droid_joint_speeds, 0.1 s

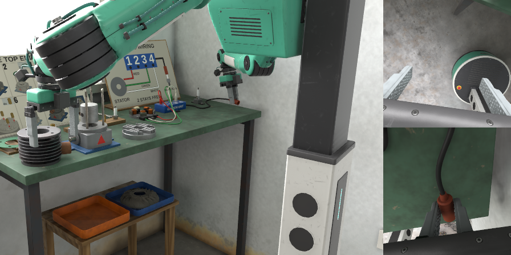R joints 32 26 33 50 -8 -104 147, 501 -669 45, -27 4 -96, -16 -99 0, 21. L joints 1 67 -20 119 61 -86 35, 408 421 149, 0 0 -100, 0 -100 0, 110. Torso joints 845. Base. Camera -439 1086 473, 53 -80 -27, -83 -56 3

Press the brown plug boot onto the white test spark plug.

[-0.19, -0.04, 0.08, 0.67, 0.44, 0.04, -0.04, 1.00, 0.01, -0.01, -0.01, -0.01, -0.01, -0.01, 0.00, 0.00, 0.002, 0.000, 0.000, 0.00]
